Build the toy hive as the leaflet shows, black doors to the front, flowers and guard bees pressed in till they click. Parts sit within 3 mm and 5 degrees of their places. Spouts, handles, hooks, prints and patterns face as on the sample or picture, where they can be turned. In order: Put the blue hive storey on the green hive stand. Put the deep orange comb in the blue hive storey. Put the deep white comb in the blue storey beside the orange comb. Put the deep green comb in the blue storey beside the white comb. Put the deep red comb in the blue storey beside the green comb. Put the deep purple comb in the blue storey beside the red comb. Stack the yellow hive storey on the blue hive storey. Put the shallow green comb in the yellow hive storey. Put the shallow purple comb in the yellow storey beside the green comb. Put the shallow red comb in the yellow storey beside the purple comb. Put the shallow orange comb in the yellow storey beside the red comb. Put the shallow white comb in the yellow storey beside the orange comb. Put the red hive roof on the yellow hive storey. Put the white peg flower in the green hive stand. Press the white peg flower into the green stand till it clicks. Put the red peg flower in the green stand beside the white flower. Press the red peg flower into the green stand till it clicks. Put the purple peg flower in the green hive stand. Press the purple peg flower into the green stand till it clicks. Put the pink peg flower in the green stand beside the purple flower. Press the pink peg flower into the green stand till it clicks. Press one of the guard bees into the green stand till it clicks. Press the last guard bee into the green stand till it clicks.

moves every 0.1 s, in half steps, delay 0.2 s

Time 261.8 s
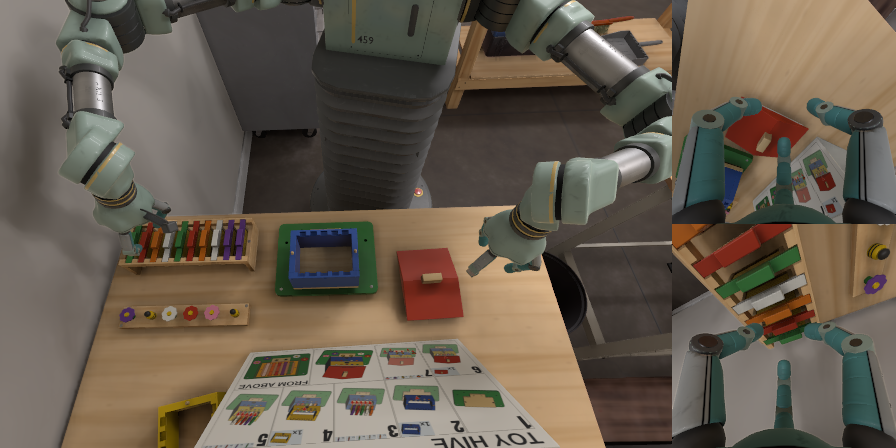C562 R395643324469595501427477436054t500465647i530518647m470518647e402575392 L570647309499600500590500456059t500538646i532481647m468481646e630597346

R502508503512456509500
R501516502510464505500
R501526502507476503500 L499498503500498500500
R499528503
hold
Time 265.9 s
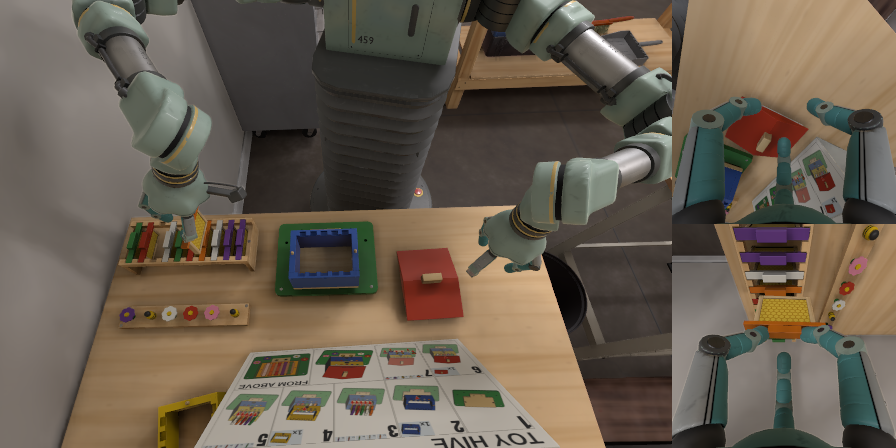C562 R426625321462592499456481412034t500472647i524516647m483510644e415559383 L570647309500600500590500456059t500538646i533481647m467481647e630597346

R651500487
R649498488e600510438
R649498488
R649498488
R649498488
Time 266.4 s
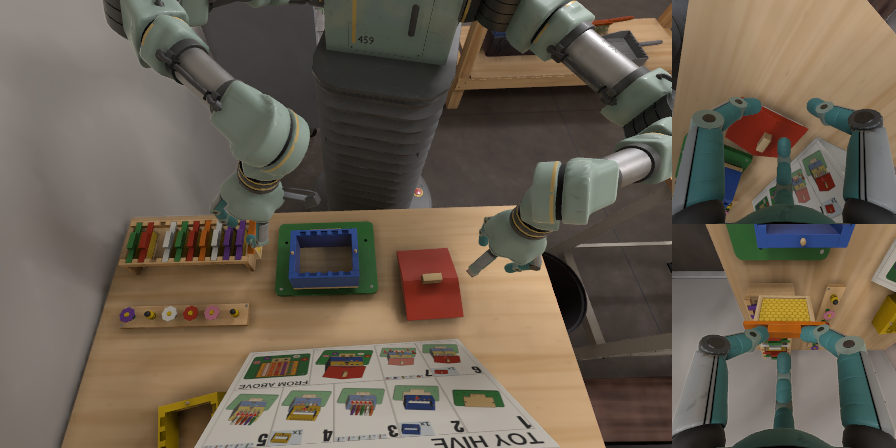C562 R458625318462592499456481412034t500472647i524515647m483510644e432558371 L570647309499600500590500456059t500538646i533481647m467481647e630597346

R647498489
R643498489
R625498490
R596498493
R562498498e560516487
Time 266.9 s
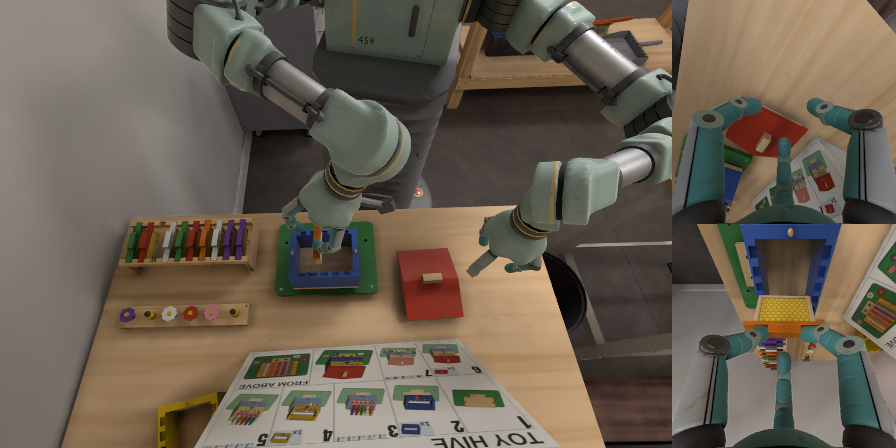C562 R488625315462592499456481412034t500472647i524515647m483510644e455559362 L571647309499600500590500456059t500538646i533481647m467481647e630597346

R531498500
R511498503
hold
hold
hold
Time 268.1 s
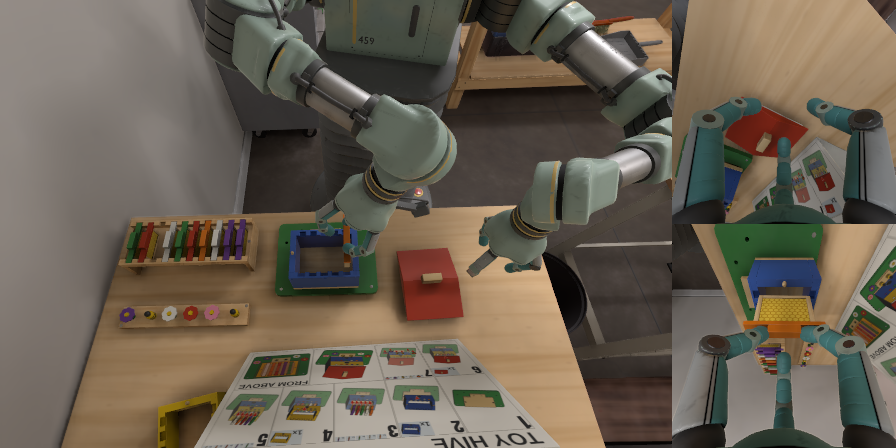C562 R498626314462592499456481412034t500472647i524515647m483510644e467562360 L570647309499600500590500456059t500538646i533481647m467481647e630597346

R498560504495500499500
R500550504493500500500
R499542505492500498500
R500532504493500500500
R498522504
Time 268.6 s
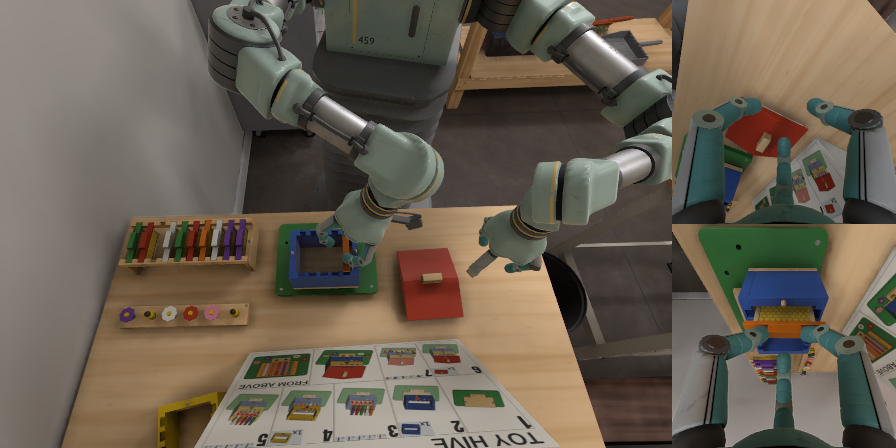C562 R498639314462592497456479413034t500472647i524515647m483510644e466569358 L570647309499600500590500456059t500538646i533481647m467481647e630597346

R498510504
R499504505
R500502507
R499502505502500499500
hold
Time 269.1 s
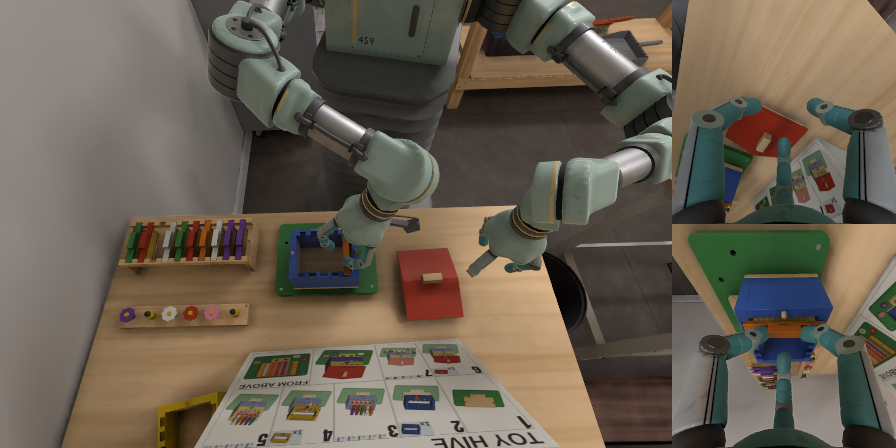C562 R498642314462592495456477413034t500472647i525515647m483510644e465572358 L570647309499600500590500456059t500538646i533481647m467481647e630597346

R499502503504500500500
R499502503504500500500
R498502501504500500500
R498502501504500500500
R498502501504500500500
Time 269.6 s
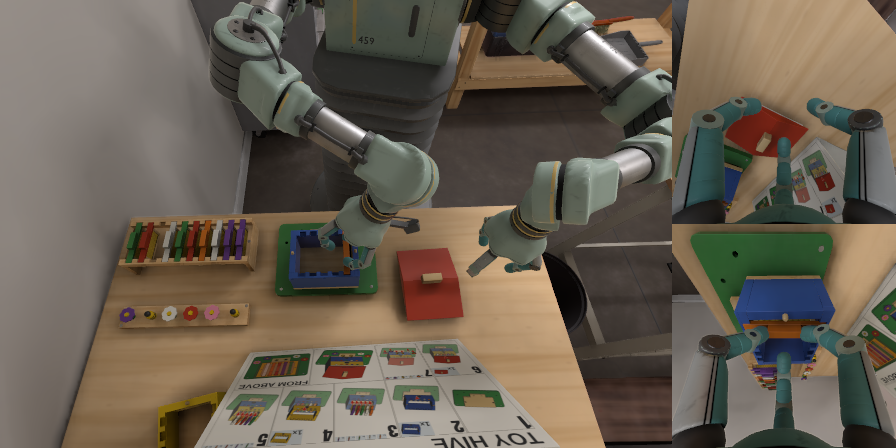C562 R498643314462592496456479413034t500472647i525515647m483510644e465573358 L570647309499600500590500456059t500538646i533481647m467481647e630597346

hold
R498500501503500501500
hold
hold
hold
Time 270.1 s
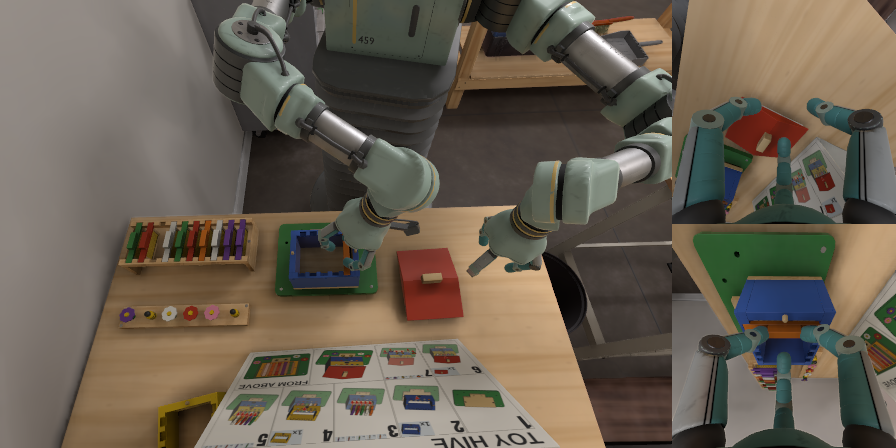C562 R498644314462593499456481412034t500472647i524515647m483510644e466573357 L570647309499600500590500456059t500538646i533481647m467481647e630597346

hold
Rt500503499i497496499
Rt500501500i500500501
Rt500498500i501501500m499501500
Rt500497500i503501500m497502500
Rt500496500i504501500m496502500
Rt500493500i507503500m491505501
Rt500492500i507503500m490505502
Rt500492500i508502500m491505502
Rt500493501
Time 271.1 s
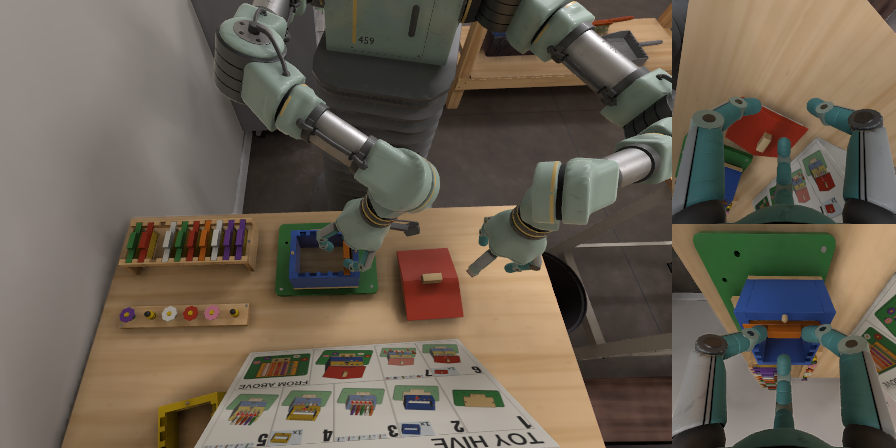C562 R498644314462592499456481412041t500469646i526517647m479512644e467573357 L570647309499600500590500456059t500538646i533481647m467481647e630597346

Rt500494501i506501500m497502501
R498494504t500498501i503500501
R498482504t500502500i497497500m503498500
R481466507t500505499i494496499m505497498
R452454510e457476510
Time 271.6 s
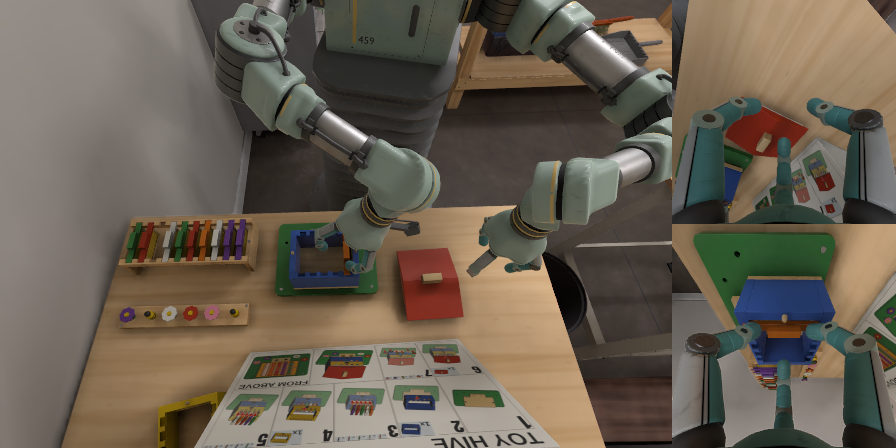C562 R498644314462593499456481412056t500462646i531519646m470517646e467573357 L570647309499600500590500456059t500538646i533481647m467481647e630597346

R420456515t500501500i501501500m497502500
R390470519t500499501
R373488522i504502501
R365500523
R364508526
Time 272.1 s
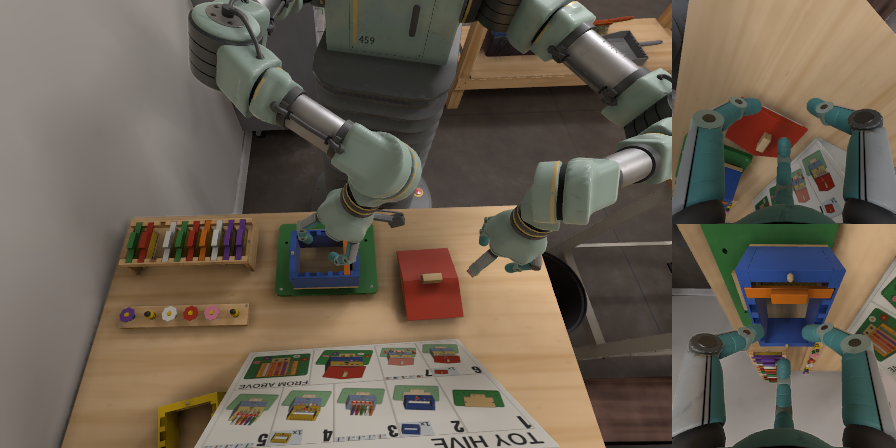C562 R488637315462592499456481412050t500465646i528517646m472516646e457568360 L570647309499600500590501456059t500538646i533481647m467481647e630597346

R364514526
R362518527e395516547
R361518525
R361520525
R363520524
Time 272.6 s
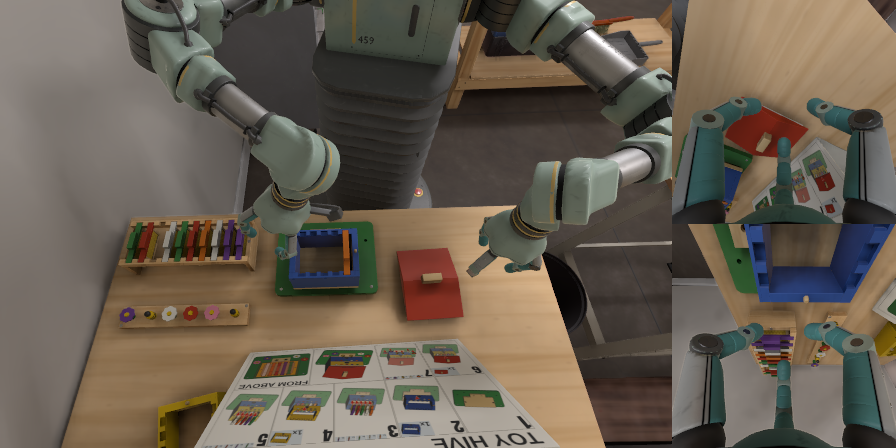C562 R462639319462593499456481412054t500465647i530517646m470517646e435567367 L570647309499600500590501456059t500538646i533481647m467481647e630597346

R370520524
R379524524
R405526520
R437532515500502500500
R467528508
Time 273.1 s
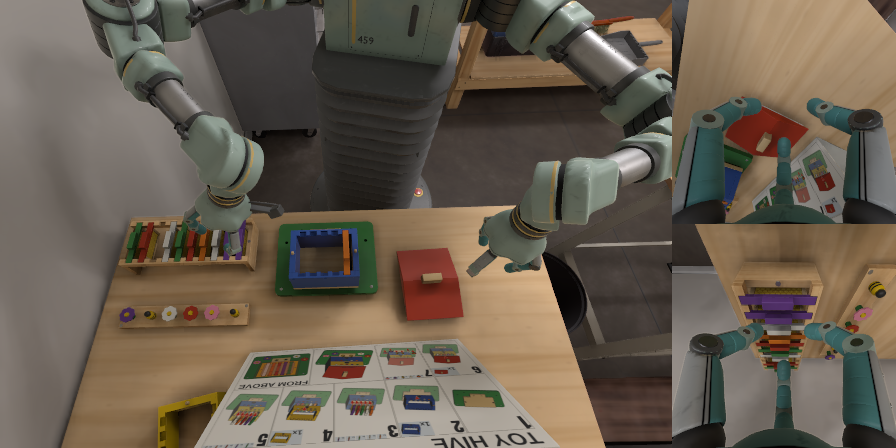C562 R438643323462593499456481412054t500465647i530517646m470517646e417570378 L570647309499600500590500456059t500538646i533481647m467481647e630597346

hold
hold
hold
hold
hold
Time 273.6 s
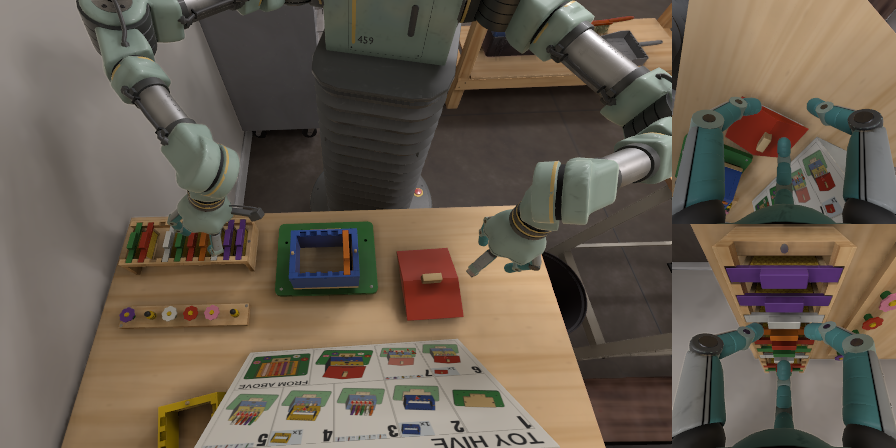C562 R427648325462593500456482412054t500465647i530517646m470517646e412573382 L570647309499600500590500456059t500538646i533481647m467481647e630597346

hold
R499498503
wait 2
R499504503
R499510503
R500514504497498499500
R500514504
R500510504
hold
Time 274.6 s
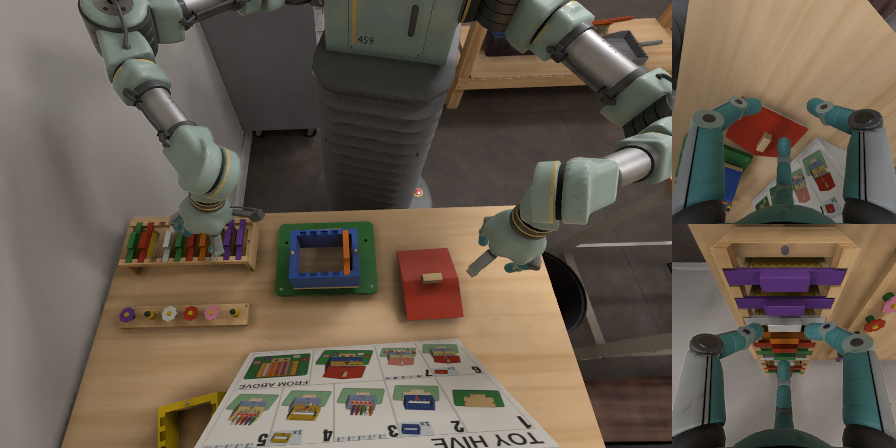C562 R427650325462593499456481412054t500465647i530517646m470517646e412574382 L570647309499600500590500456059t500538646i533481647m467481647e630597346

R501502502500500500500
Rt500504500i497498500m503499500
R500502500t500512500i490495500m509495500
Ri490495500
Rt500507500i501501500m509494500
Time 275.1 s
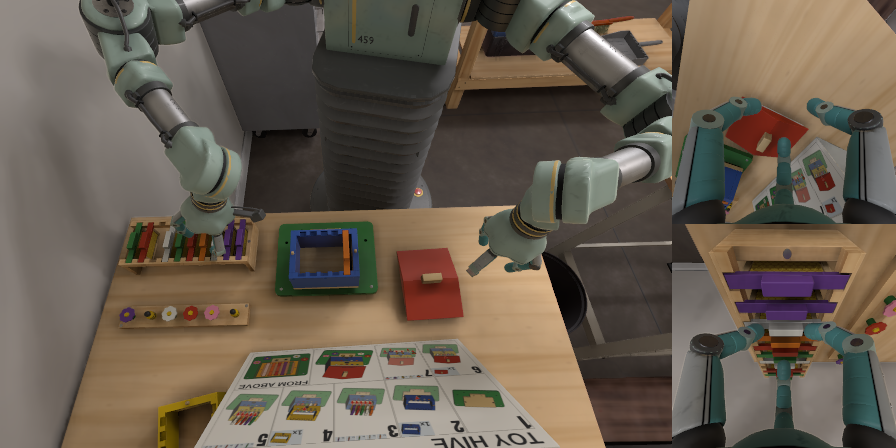C562 R427651325463593499456481412052t500466646i530517646m470517646e412575382 L570647309499600500590500456059t500538646i533481647m467481647e630597346

Rt500501499i498497499m500500499
Rt500502498i495495497m501500499
hold
Rt500506499i492494498m503498499
Rt500506499
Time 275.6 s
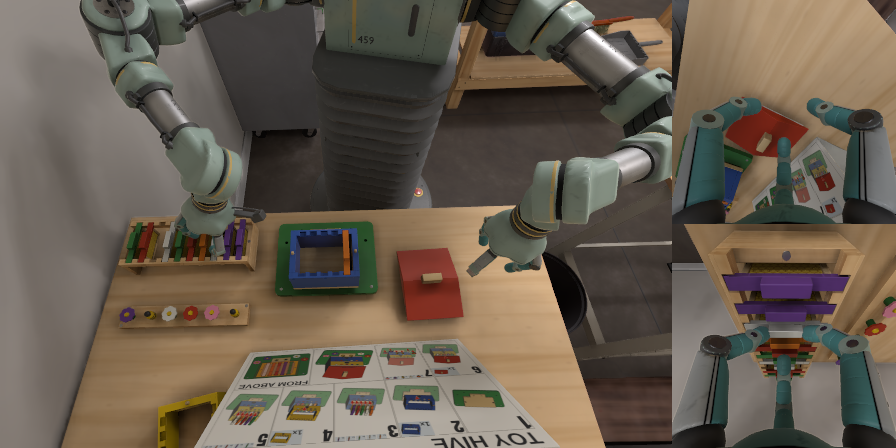C562 R427651325463593499456481412039t500473647i526517647m479512646e412575382 L570647309499600500590500456059t500538646i533481647m467481647e630597346

hold
R497498502
R497486502
R497470502
R499438503i495494498m499501500e502474503
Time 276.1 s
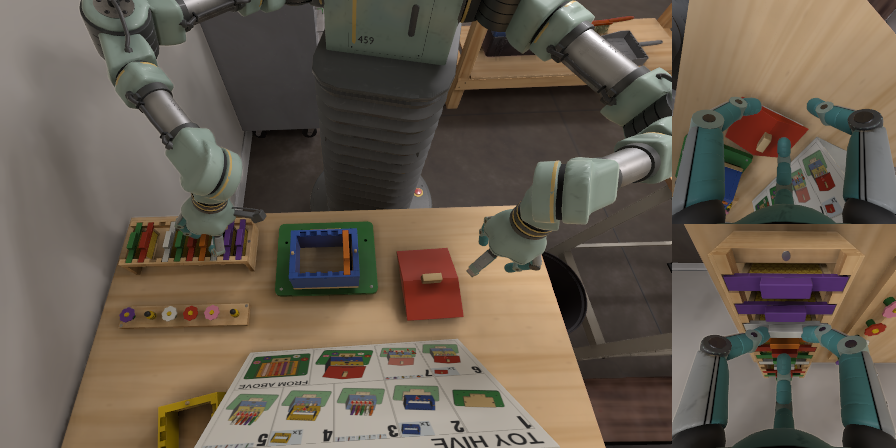C562 R427651325463593499456481412036t500473647i525516647m481511645e412575382 L570647309499600500590500456059t500538646i533481647m467481647e630597346

R502408503t500504498
R513386502t500504499
R527376498
R554382493
R579396488
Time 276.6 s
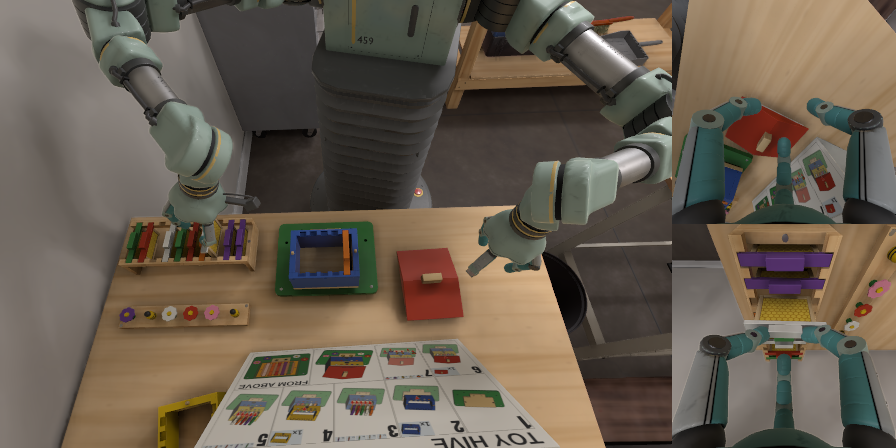C562 R428637325463593498456481412037t500473647i525516647m480512645e412568383 L570647309500600500590500456059t500538646i533481647m467481647e630597346

R601414486
R614432483
R624456481i496493498
R629478481
R633500481e597512437
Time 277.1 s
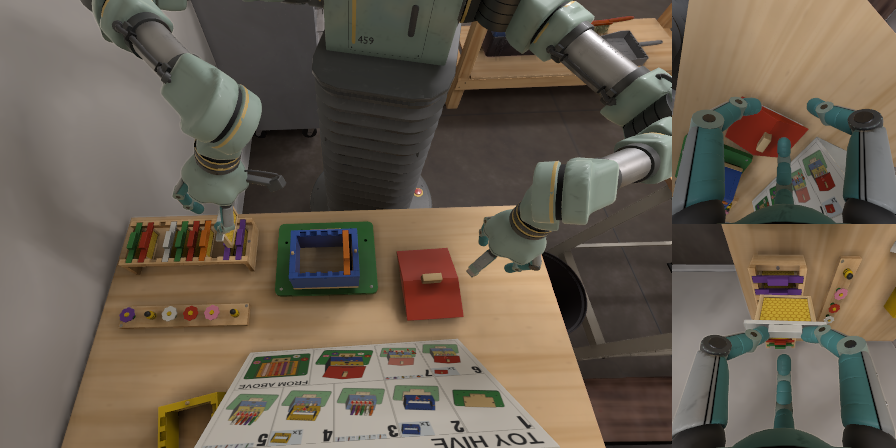C562 R445619322462593499456481412037t500473647i525516647m480512645e422555379 L570647309499600500590500456059t500538646i533481647m467481647e630597346

R633516481
R632524479
R630526480
R624526481
R616524484
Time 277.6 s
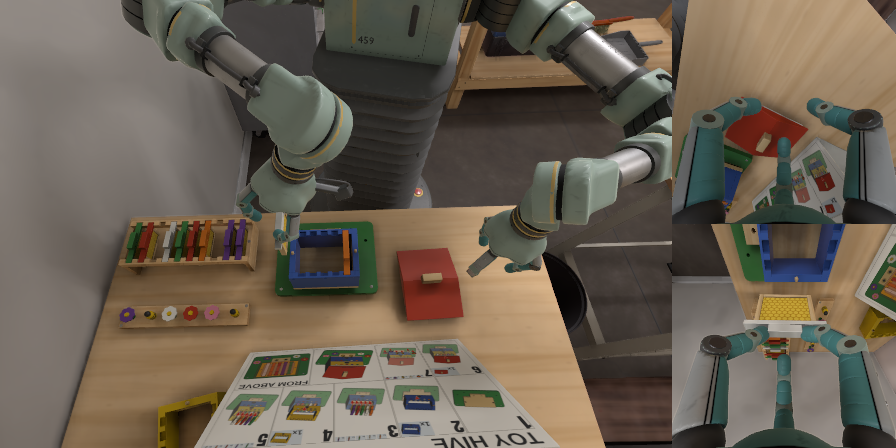C562 R471620318462593499456481412037t500473647i525516647m480512645e441555368 L570647309499600500590500456059t500538646i533481647m467481647e630597346

R593518488
R568512492
R537506496
R516502500
hold
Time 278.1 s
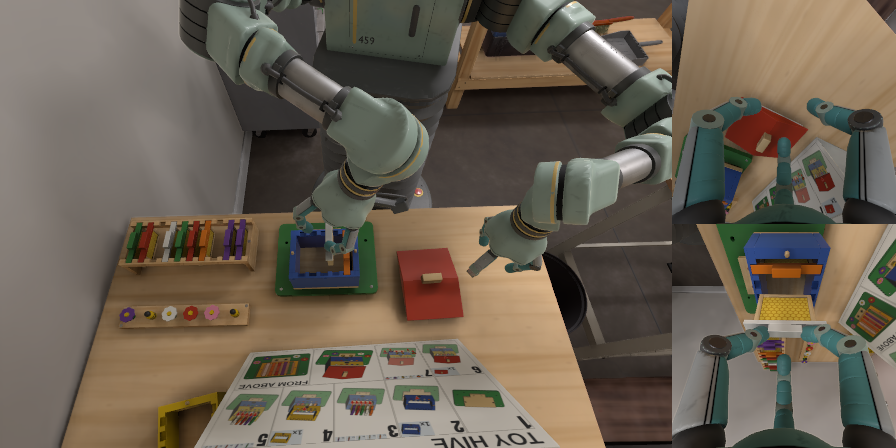C562 R490624315462593499456481412037t500473647i525516647m480512645e460559362 L571647309499600500590501456059t500538646i533481647m467481647e630597346

hold
hold
R499512503
R499526503
R499548503501500502500
R498564504e502556485
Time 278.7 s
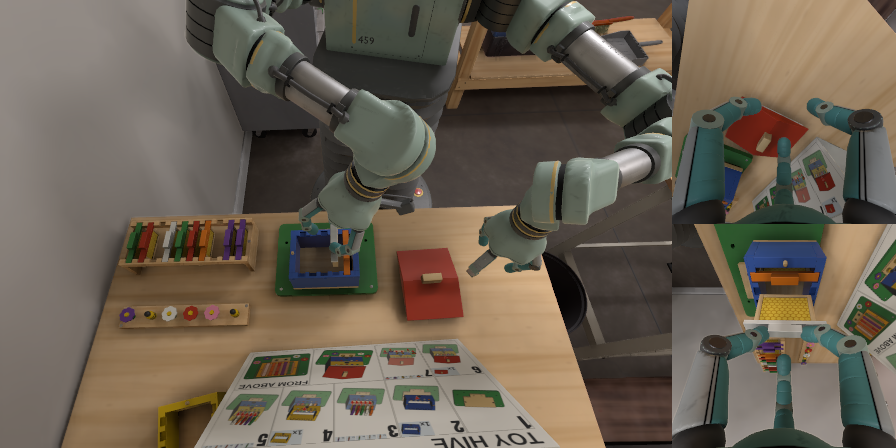C562 R492625314462593499456481412037t500473647i525516647m480512645e462560361 L570647309499600500590500456059t500538646i533481647m467481647e630597346

R498566504498500501500e499554487
R498558504494498501500e494548490
R498546504491498501500
R498536504491500501500
R500526504
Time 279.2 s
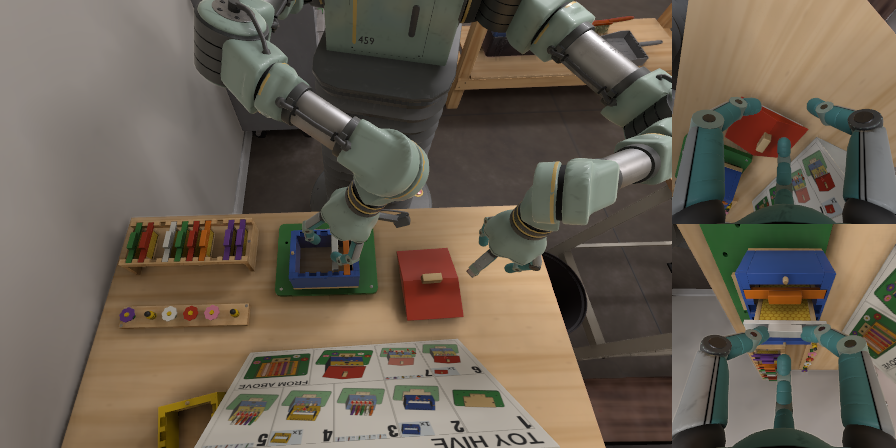C562 R492637314462592498456480412037t500473647i525516647m480512645e461568359 L570647309499600500590500456059t500538646i533481647m467481647e630597346

R499516503t500505498i497494498
R499508505
hold
hold
R499500505502500499500
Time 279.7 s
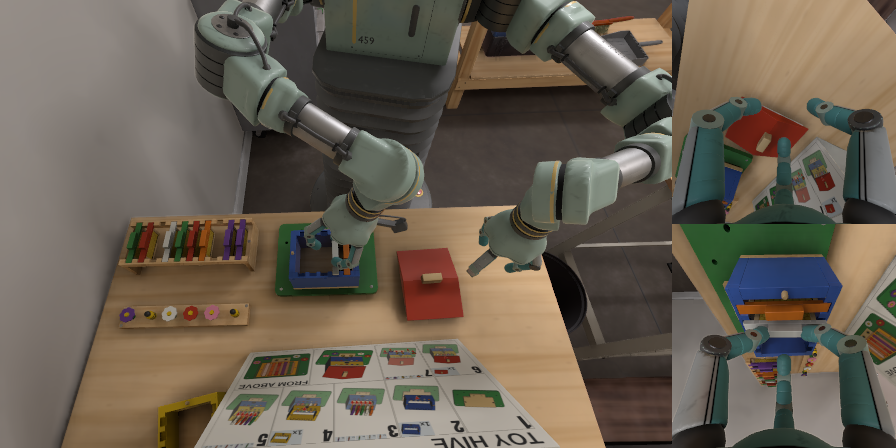C562 R492642314461592495456477413038t500473647i526515647m480512645e460572358 L570647309499600500590500456059t500538646i533481647m467481647e630597346

R499500503503500498500
R499502503504500500500
R499502503504500500500
R499502503504500500500
R498502501504500500500
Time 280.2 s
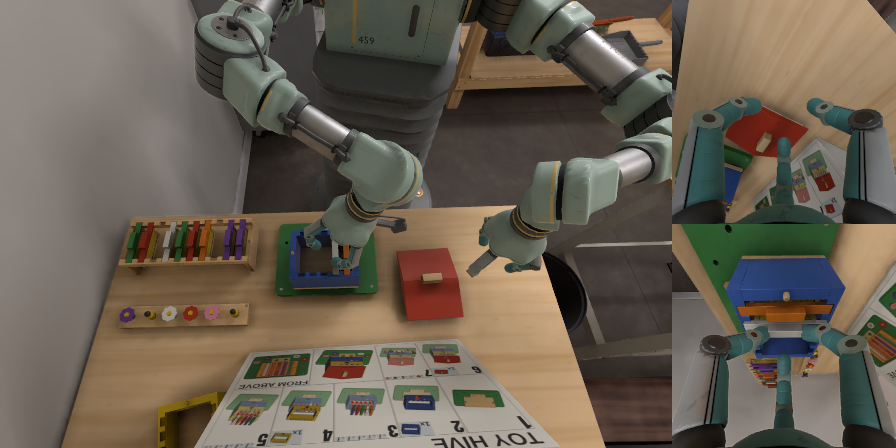C562 R492643314462592496456478413038t500473647i526515647m480512645e460572358 L570647309499600500590500456059t500538646i533481647m467481647e630597346

R498502501504500500500
hold
hold
hold
hold
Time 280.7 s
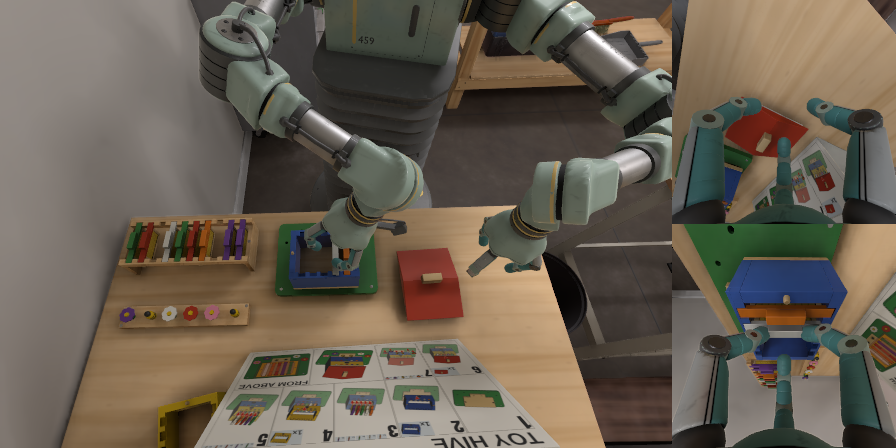C562 R492644314462592499456481412037t500473647i526516647m480512645e461573358 L570647309499600500590500456059t500538646i533481647m467481647e630597346

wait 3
R497498502
hold
hold
Rt500503499i498497499
Rt500501500i499500500
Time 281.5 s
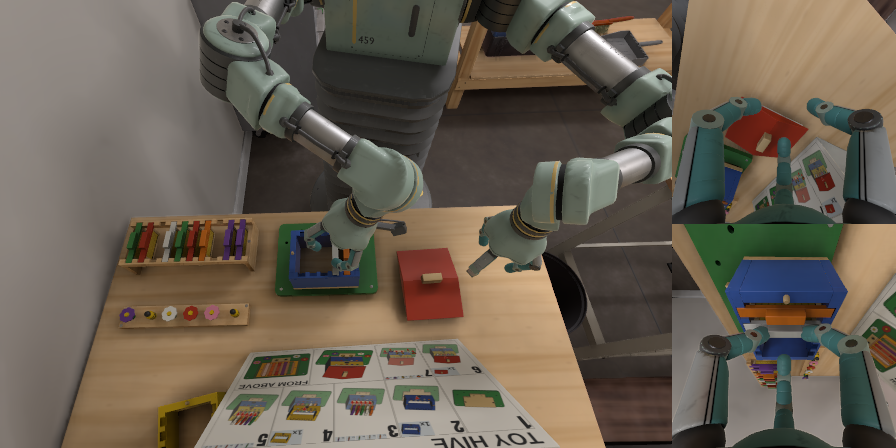C562 R492644314462592499456481412037t500473647i526516647m480512645e461573358 L570647309499600500590500456059t500538646i533481647m467481647e630597346

Rt500498500i501501500m499501500
Rt500497500i503501500m497502500
Rt500495500i504501500m496502500
Rt500493500i506502500m493504501
Rt500492500i506502500m493504501
Rt500493500i506502500m494503501
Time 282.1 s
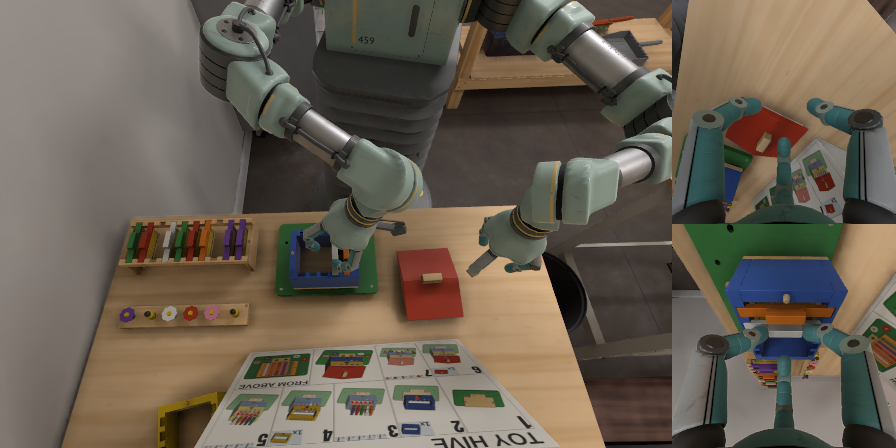C562 R492644314462592499456481412042t500471646i527517646m478513645e461573358 L570647309499600500590500456059t500538646i533481647m467481647e630597346

Rt500494500i505501500m496502501
Ri505501500
R498492504t500498501i501499501
R498478504t500503500i497498500m503498500
R480466505t500505499i494496499m505497499
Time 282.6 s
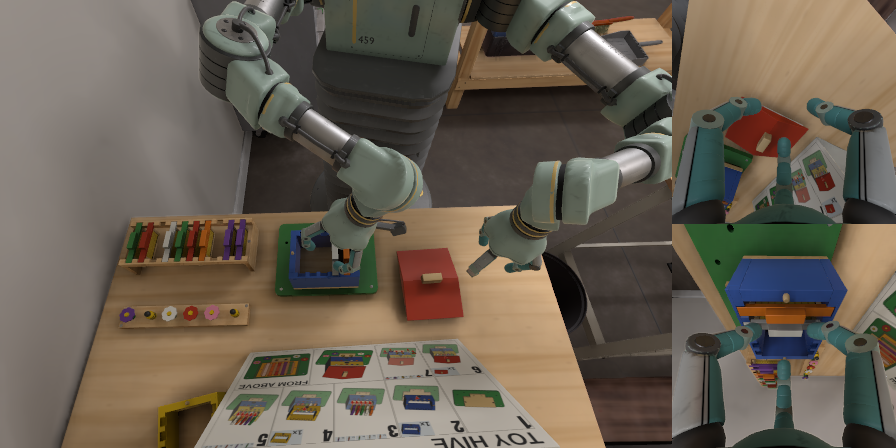C562 R492643314462592499456481412057t500463646i533519646m470517646e461573358 L570647309499600500590500456059t500538646i533481647m467481647e630597346

R449456508t500505499m505497499
R411464511t500500501i500500501m497502501
R381478515t500498501i502501501
R363494517e393500532
R356502516m498501500
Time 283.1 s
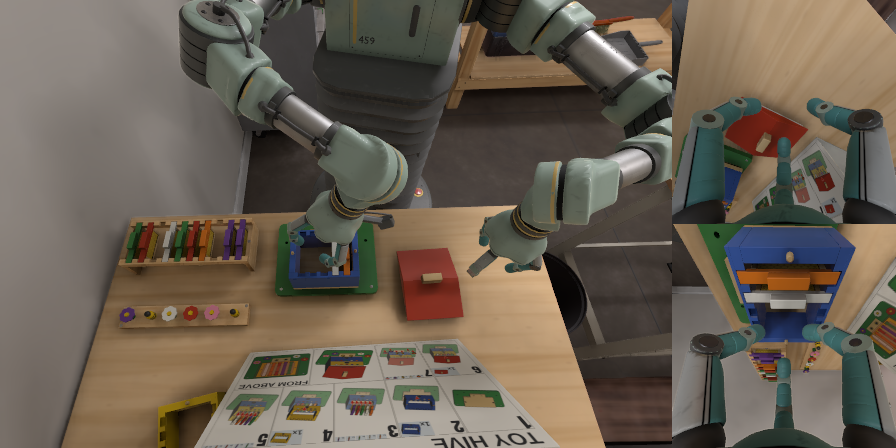C562 R486638315462592499456481412047t500467646i528516646m474515646e456568360 L571647309499600500590501456059t500538646i533481647m467481647e630597346

R356508516
R356508516
R357508518
R355508519
R354508518
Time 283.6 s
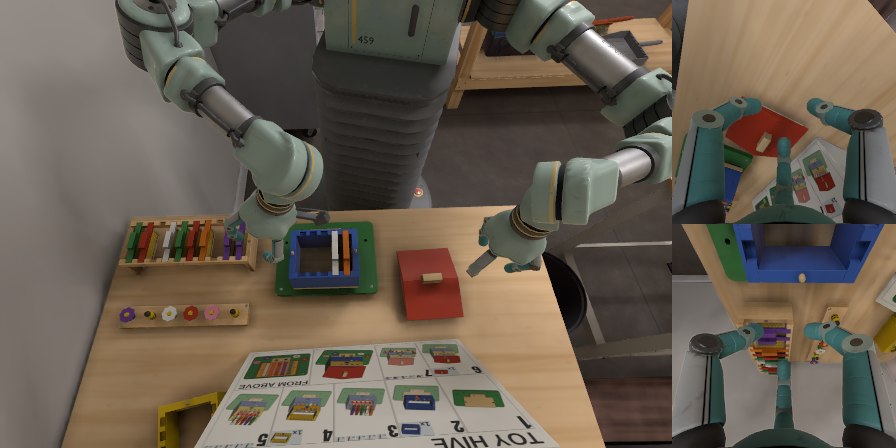C562 R459639317462592499456481412054t500465647i530517647m470518647e434567368 L570647309499600500590500456059t500538646i533481647m467481647e630597346

R354508518e422516554
R353508516
R354508518
R354508518
R356506516500502500500
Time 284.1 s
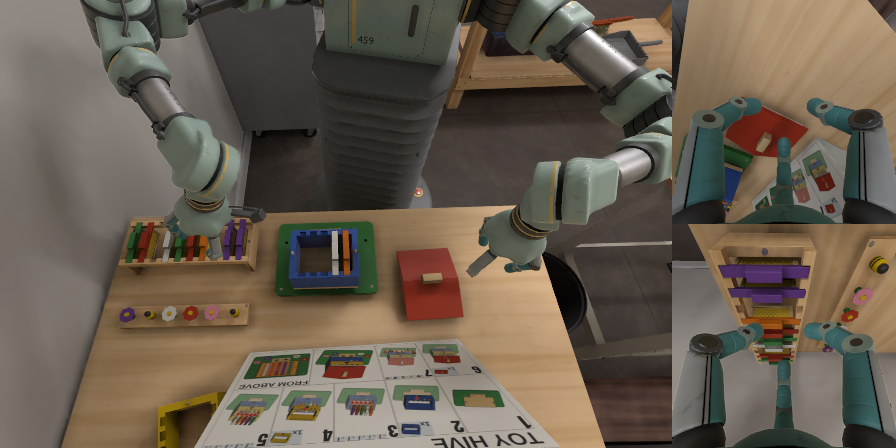C562 R430641320462592499456481412054t500465647i530517647m470518647e417569379 L570647309499600500590500456059t500538646i533481647m467481647e630597346

R356506516
R356506516
R359510517
R368514516
R394518514
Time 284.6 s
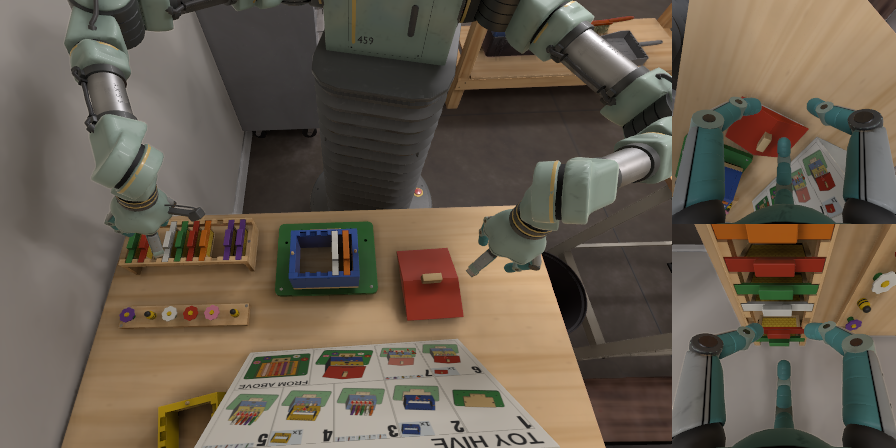C562 R402642322462593500456482412054t500465647i530517647m470518647e406571389 L570647309499600500590500456059t500538646i533481647m467481647e630597346

R432526511
R464524505
R486516504
hold
hold
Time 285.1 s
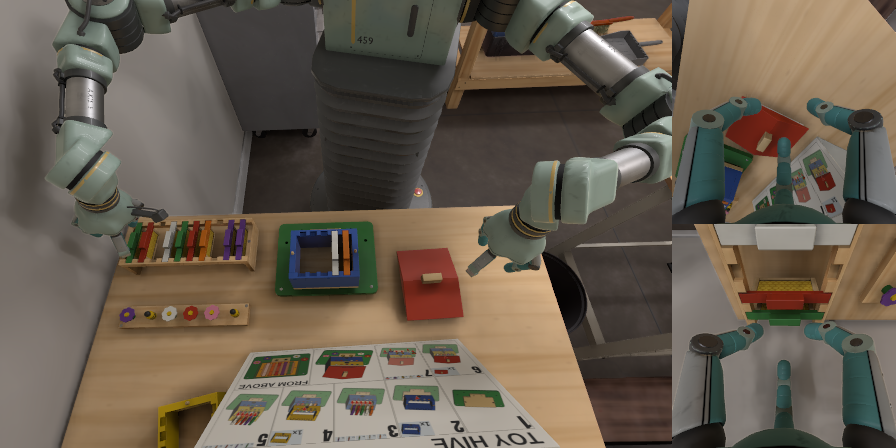C562 R382647324462593500455482412054t500465647i530517647m470518647e402575393 L570647309500600500590500456059t500538646i533481647m467481647e630597346

hold
hold
hold
R503496501
R505496501
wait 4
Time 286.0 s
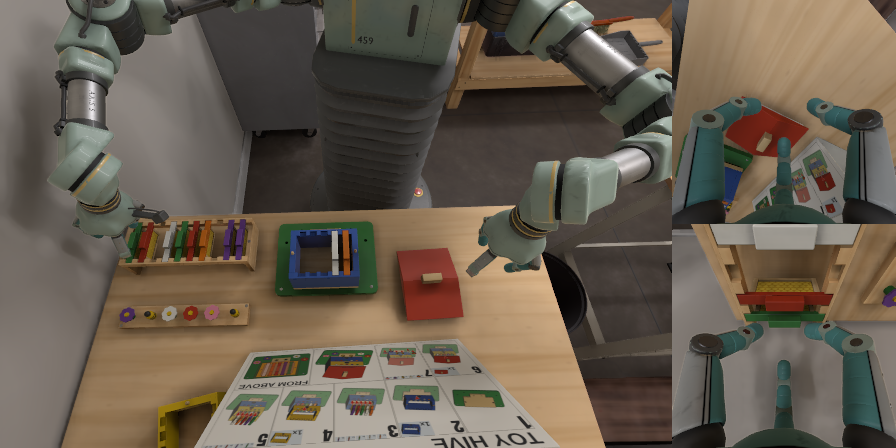C562 R382648324462593500456481412054t500465647i530517647m470518647e401576393 L570647309500600500590500456059t500538646i533481647m467481647e630597346

R501504502
R501510502
R502516503499500498500
R502516503
R502512503
hold
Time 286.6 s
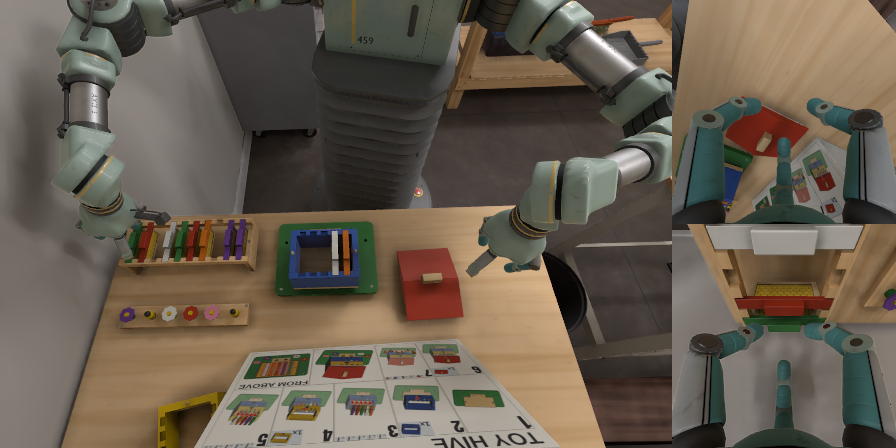C562 R382649324462593499456481412054t500465647i530517647m470518647e402577393 L570647309500600500590500456059t500538646i533481647m467481647e630597346

hold
Rt500504500i496498500m504498500
Rt500512500i490494500m510494500
Ri490494500m510494500
Rt500503500i498499500m502499500
Rt500501498i497497497m501499498
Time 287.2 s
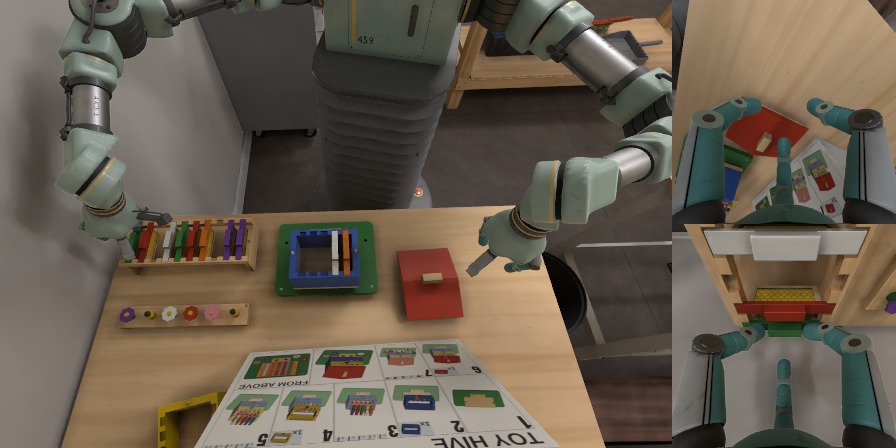C562 R382651324463593499455481412046t500469647i527516647m473516647e401578393 L570647309499600500590500456059t500538646i533481647m467481647e630597346

Ri496497497m500500498
Rt500506498i492494497m505497498
hold
hold
hold
